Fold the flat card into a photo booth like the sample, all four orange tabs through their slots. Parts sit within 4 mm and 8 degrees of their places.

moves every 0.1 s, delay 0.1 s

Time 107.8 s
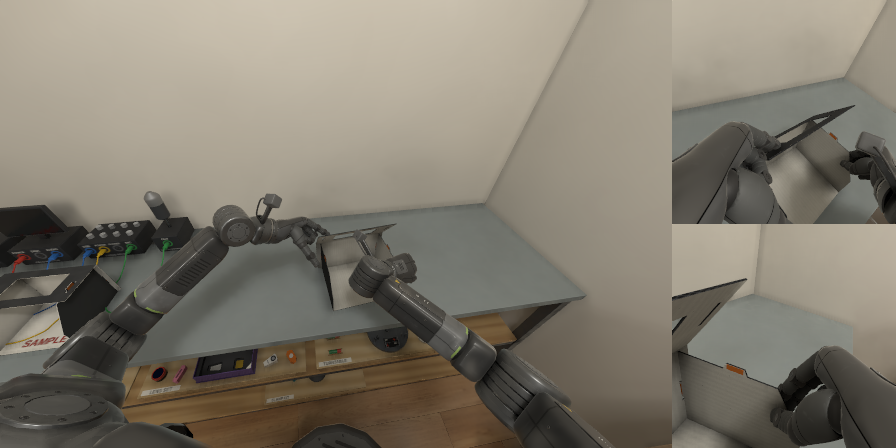C540 R546636360507587549594478525000t515540624i521553625m505551625r488546621l472549609e575611276 L491606354573565479480491402071t515512623i516395624m506457574r490460566l479461559e398605291

hold
hold
Li499498499
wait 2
Li499497499
hold
Li499497499
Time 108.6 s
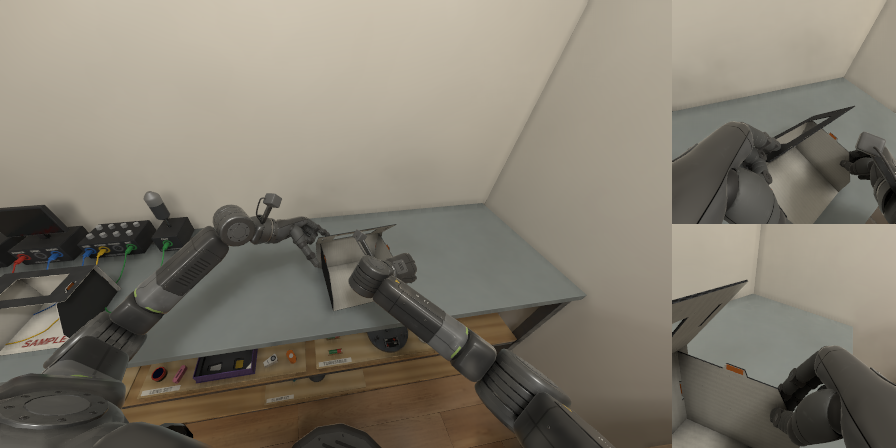C540 R546636360507587549594478525000t515540624i521553625m505551625r488546621l472549609e575611276 L491606354573565479480491402072t515512623i515394623m506457574r490460566l479461559e398605291

hold
hold
Li499501500
L502501499i499502500
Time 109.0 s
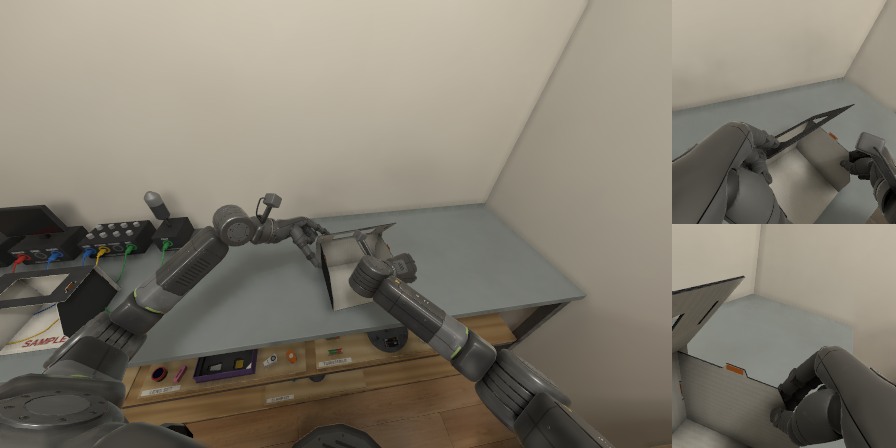C540 R546636360507587549594478525000t515540624i521553625m505551625r488546621l472549609e575611276 L491606354573565479480491402073t515512623i515392623m506457574r490460566l479461559e398605291

R501505499500500499500 L503503495500499501500i499502501
R500505499500500498500 L504505490500498502500
L504506488500497502500i500503501
L504506487500497502500i500504502
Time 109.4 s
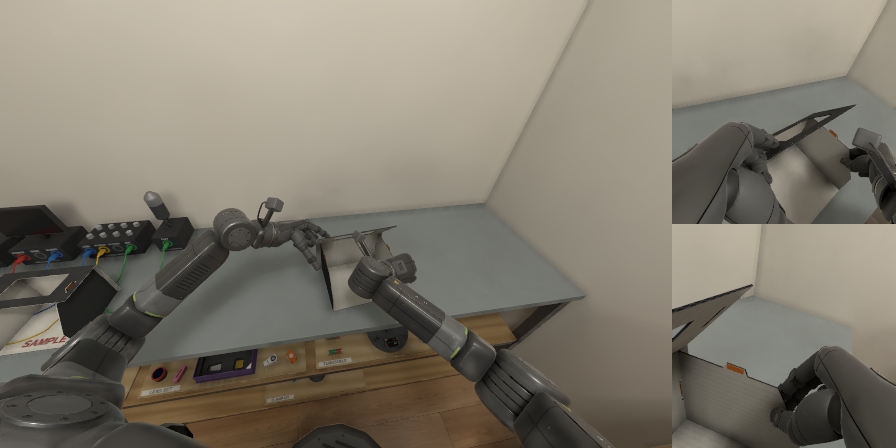C540 R545636360509587549594476525000t515540624i521553625m505551625r488546621l472549609e575611276 L492608351572567481483491402073t515512623i515392623m506457574r490460566l479461559e398605289

L504506487500497502500i500504502
L503505489500498502500i500504502
L503504493
Li500504501
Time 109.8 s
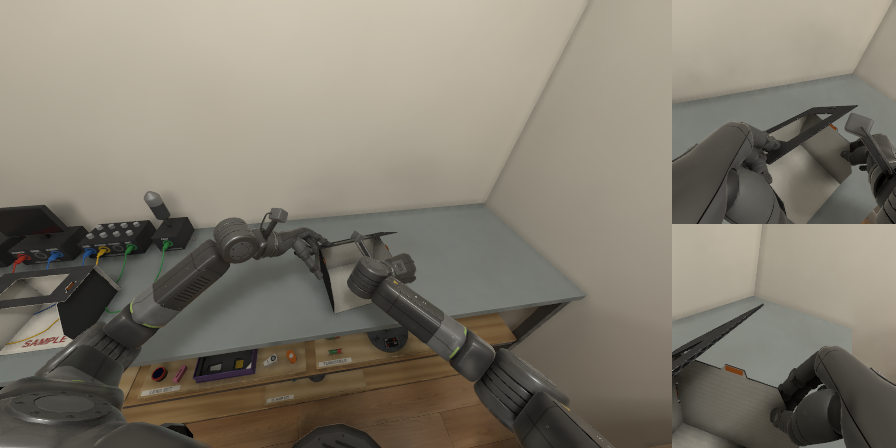C540 R545636360509587549594476525000t515540624i521553625m505551625r488546621l472549609e575611277 L493610347571568484486491401072t515512623i515394624m506457574r490460566l479461559e397607287

hold
hold
Rt496514495r501497498 Li500502501
hold
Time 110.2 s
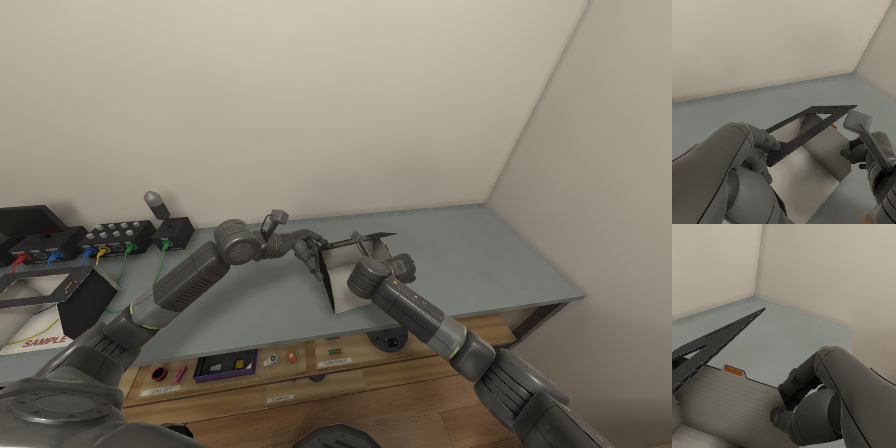C540 R545636360509587549594476526000t515540624i521552625m505551625r488546621l472549609e575611277 L493610347571568484486491401071t515512623i515395624m506457574r490460566l479461559e397607287

hold
L502500499500499500500i500501500
R500505499 L503503497500498501500
R499505499 L504506494500496502500
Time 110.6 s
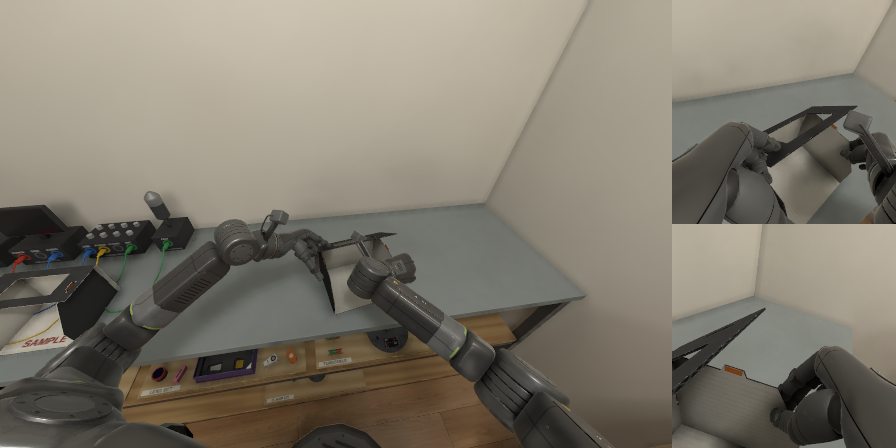C540 R545636360509587549594476525000t515540624i521553625m505552625r488546621l472549609e575611276 L493611347571569485487491401070t515512623i515397625m506457574r490460566l479461559e397607286

R499505499 L505509492500496503500
L506510492500496503500i500497499
L505509493501497503500i500496499
L505509494501498503500i500495498
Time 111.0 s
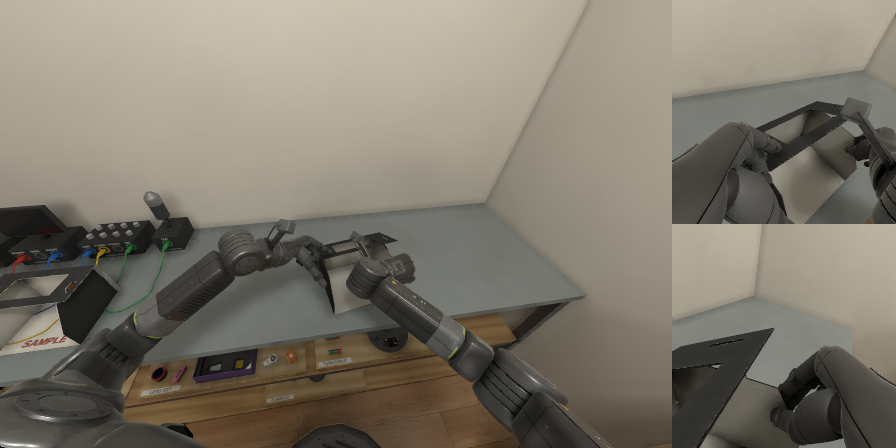C540 R545636360509587549594476525000t515541624i521553625m505552625r488547621l472549609e574611277 L494614344569571489493492401070t515512623i515397625m506457574r490460566l479461559e399610285

L506511496501498504500
L506511497501498504500i500498499
L504507498501499503500
hold
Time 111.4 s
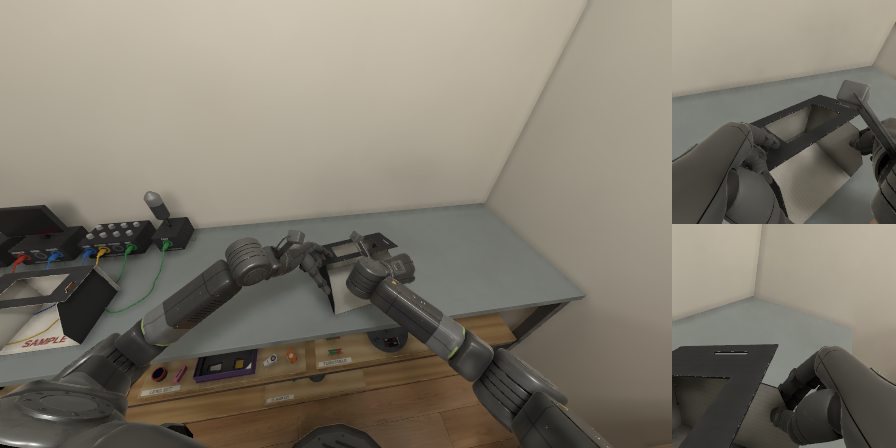C540 R545636360509587549594476525000t515541624i521553625m505552625r488547621l472549609e574611277 L496618343566575492496493400072t515512623i515393623m506457574r490460566l479461559e401612284

hold
Li500501500
hold
Rt497513495m500492496r500497498 Li500502500
Li499503501
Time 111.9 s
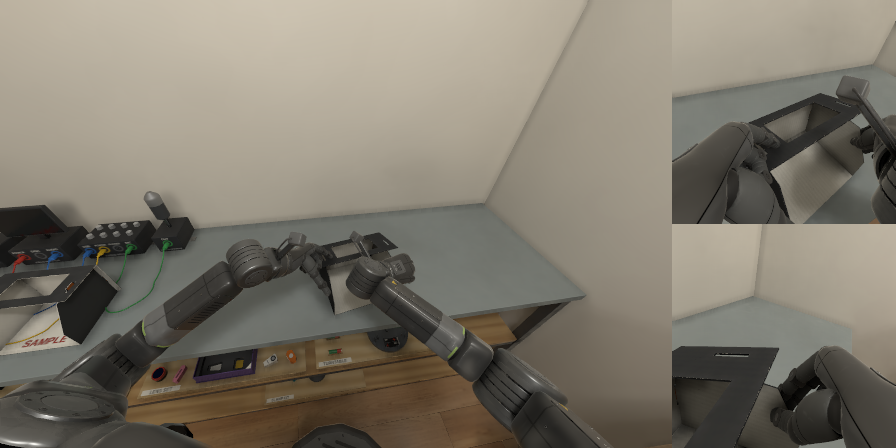C540 R545636360509587549594476525000t515541624i521553625m504552625r488547620l472549609e574611277 L496619343566575492496493400072t515512623i516393623m506457574r490460566l479461559e400612284

L502500501i499505502
L502501501i499506502
Li500508502
Li500507502
Li500507502
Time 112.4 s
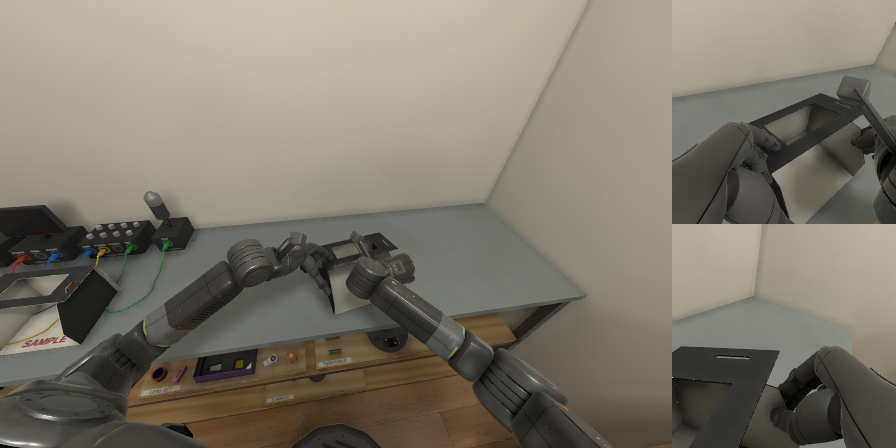C540 R544636360509587549594476525000t515541624i521553625m504552625r488547620l472549609e574611277 L496619343566575492496493400069t515512623i515399624m506457574r490460566l479461559e401612284

Li500506502
hold
Li500504501
hold
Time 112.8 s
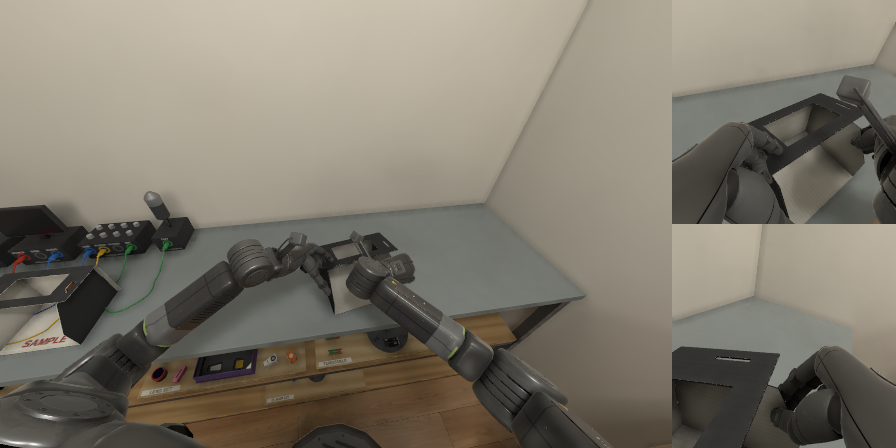C540 R544636360509587549594476525000t515541624i521553625m504552625r488547620l472549609e574611277 L496619343566575492496493400067t515512623i516403626m506457574r490460566l479461559e401612284

Li500502500
Li500501500
hold
Li499500500
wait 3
Li500499500
hold
hold
Li500499499
hold
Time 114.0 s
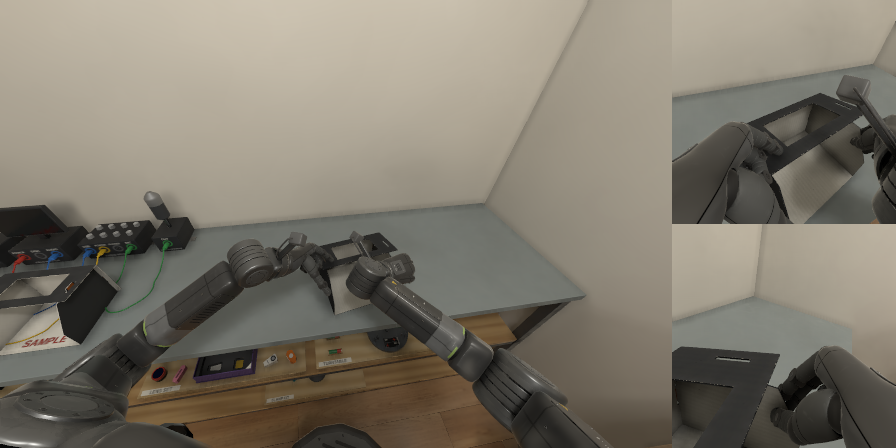C540 R544636360509587549594476525000t515541624i521553625m504552625r488547620l472549609e574611277 L496619343566575492496493400067t515512623i515402626m506457574r490460566l479461559e401612284

Li500498499
hold
Li499500500
hold
Li499502500
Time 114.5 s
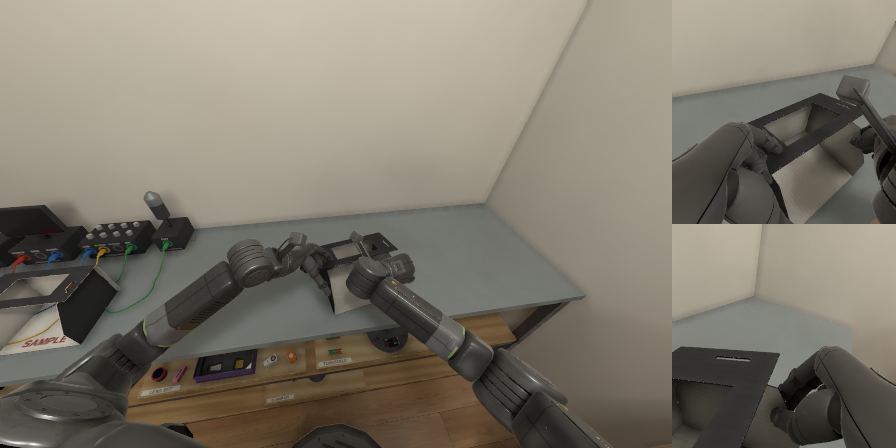C540 R544636360509587549594476525000t515541624i521553625m504552625r488547620l472549609e574611277 L496619343566575492496493400068t515512623i515402625m506457574r490460566l479461559e401612284

hold
Li500503501
Li500503501
Rt498513495i500491497m500491495 Li500504501
Li500504501
hold
Li500503501
hold
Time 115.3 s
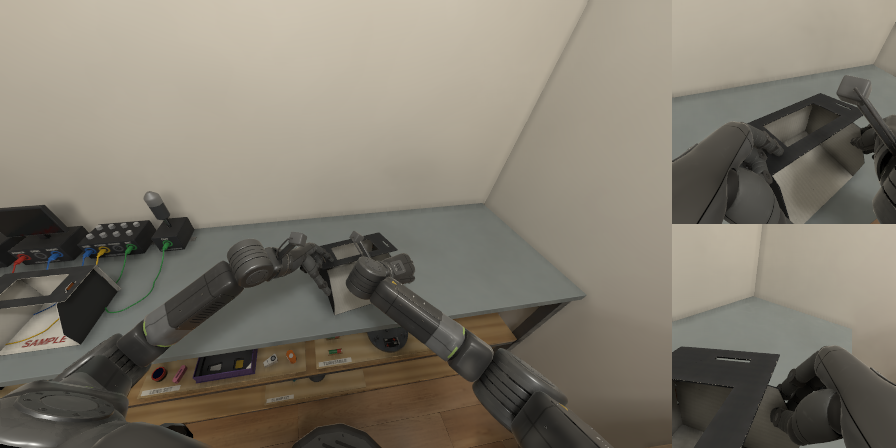C540 R544636360509587549594476525000t515540624i522553626m503552625r488547620l472549609e574611277 L496619343566575492496493400067t515512623i516404626m506457574r490460566l479461559e401612284

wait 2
Li499501500
Li499500500
hold
Li500499499
Li500499499
Li500498499
hold
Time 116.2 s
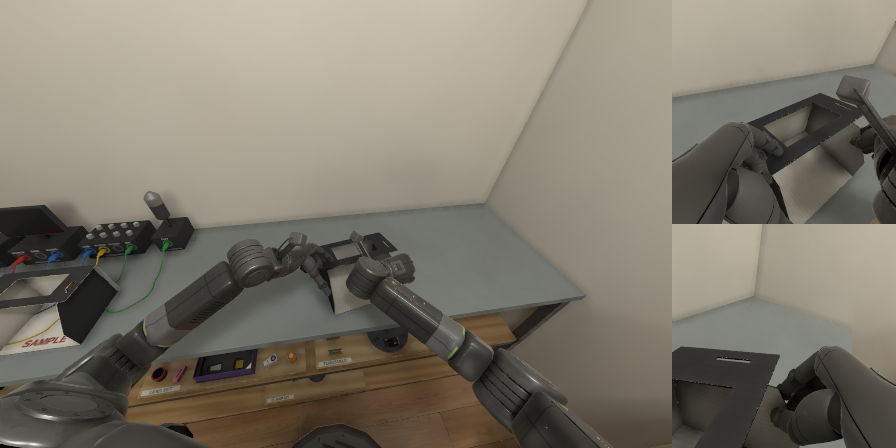C540 R544636360509587549594476525000t515540624i522553626m503552625r488547620l472549609e574611277 L496619343566575492496493400067t515512623i515403625m506457574r490460566l479461559e401612284

Li500499500
Li500500501
Li500501501
Li500502500
Rt499513495i498491496m502490495r501498499
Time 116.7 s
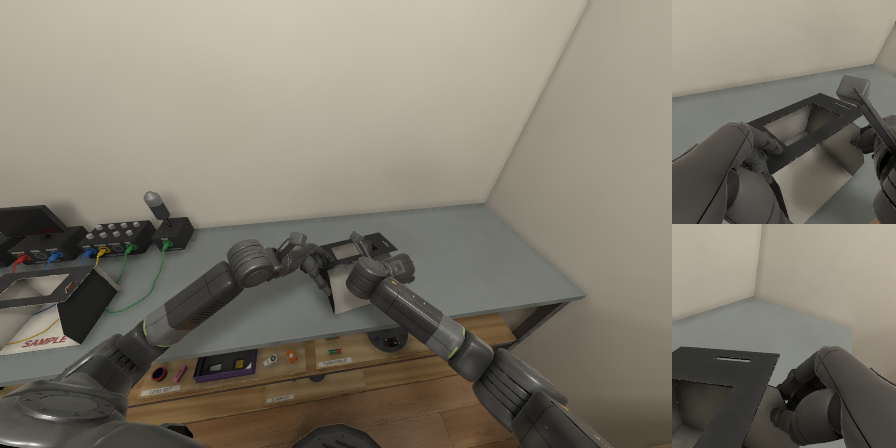C540 R544636360509586549594476525000t515540624i522553626m503552625r488547620l472549609e574611277 L496619343566575492496493400067t515512623i515402626m506457574r490460566l479461559e401612284

Li500500499
hold
hold
Li500501501
Li500502501
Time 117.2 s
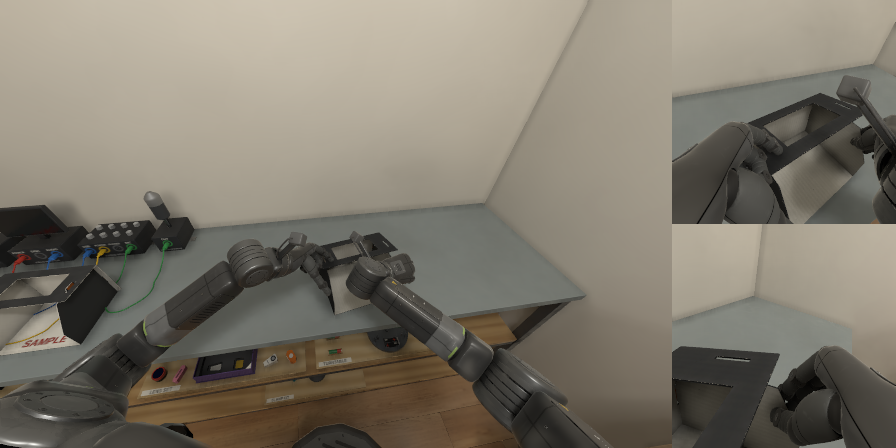C540 R544636360509587549594476525000t515540624i521553625m503551625r488547620l472549609e574611277 L496619343566575492496493400068t515512623i516402625m506457574r490460566l479461559e401612284

Li500503501
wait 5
Li499502500
hold
hold
hold
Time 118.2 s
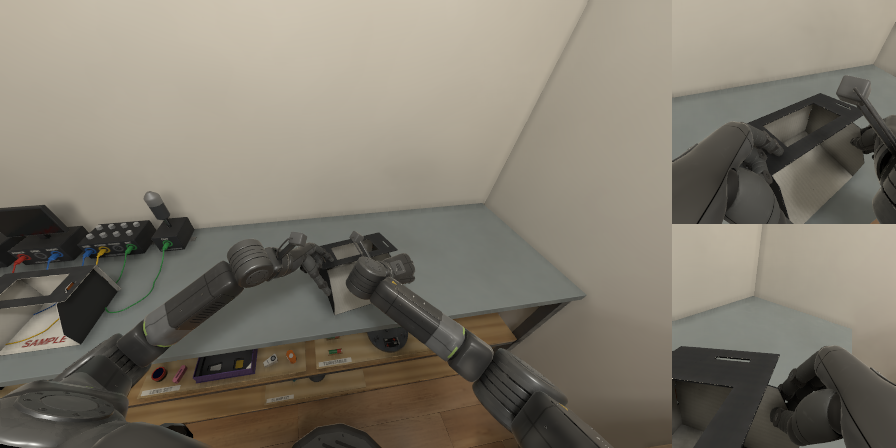C540 R544636360509587549594476525000t515540624i521553625m503551625r488547620l472549609e574611277 L496619343566575492496493400067t515512623i515404626m506457574r490460566l479461559e401612284

Li500502501
hold
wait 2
R500505499t497513495i499490496r500499499 L501500499i500501500
L501501498500499501500
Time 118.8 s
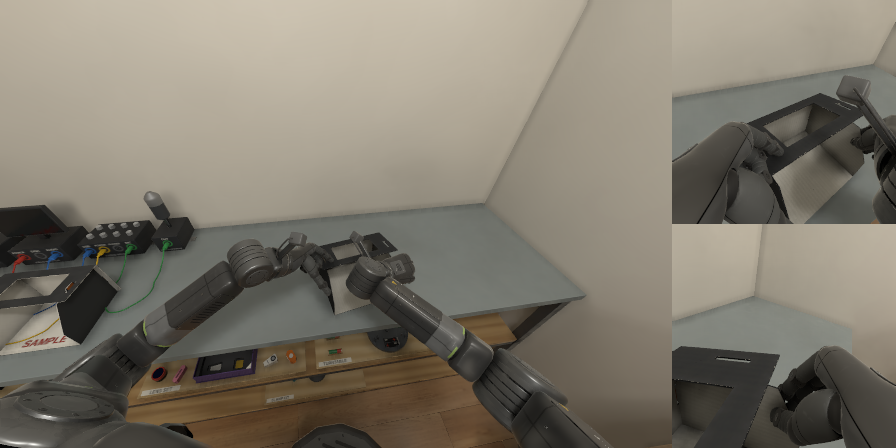C540 R544636360509587549594476525000t515541624i521553625m503551625r488547620l472549609e574611277 L496619343566575492496493400066t515512623i515404626m506457574r490460566l479461559e401612284

R499505499 L502503497501499502500i500499500
L503506497501499503500
L503508497501499503500i499499499
L503509498501499503500
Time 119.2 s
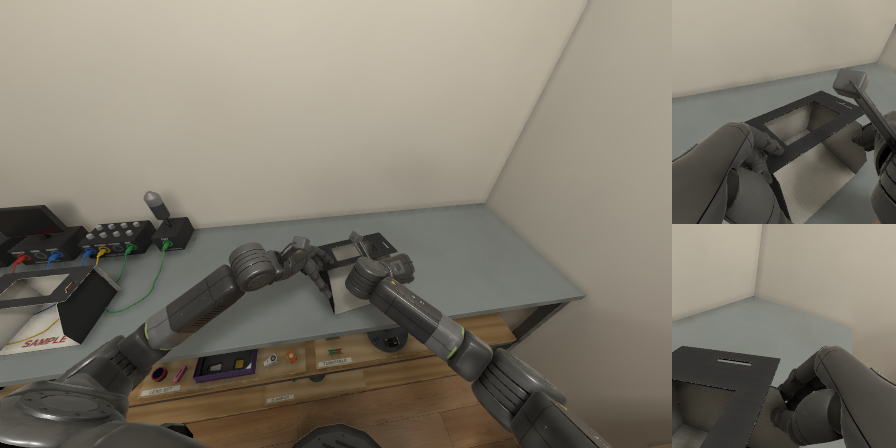C540 R544636360509587549594476525000t515541624i521553625m503552625r488547620l472549609e573611277 L496621342564577494498495400067t515512623i516403626m506457574r490460566l479461559e402613283

L504509498500499503500i499498499
L503509498500499503500i500499500
L503509499
L503508499501499502500i500501500
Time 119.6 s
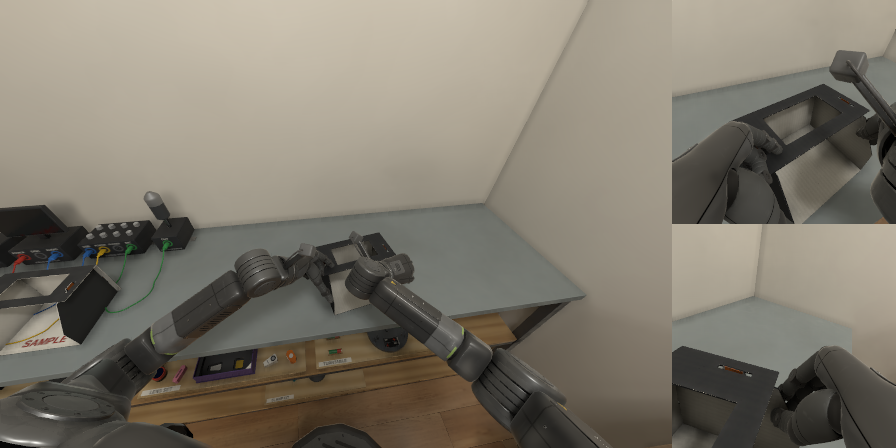C540 R544636360509587549594476525000t515541624i521553625m503552625r488547620l472549609e573611277 L497625341561579496499495400068t515512623i515401625m506457574r490460566l479461559e403615283

R501505499
hold
Rr500499500 L502503500i499502501
Li499503501
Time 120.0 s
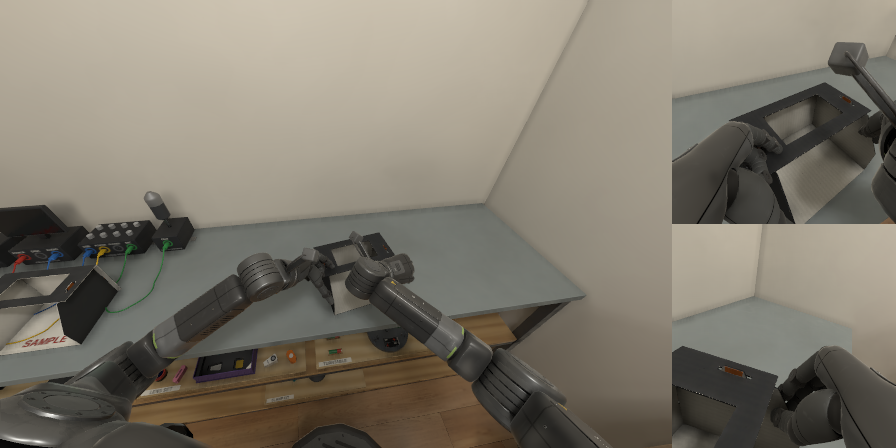C540 R544636360509586549594476525000t515541624i521553625m503552625r488547620l472549609e574611277 L497625342560580498500497400068t515512623i516401625m506457574r490460566l479461559e404616282

Li499504501
hold
hold
Li499503500
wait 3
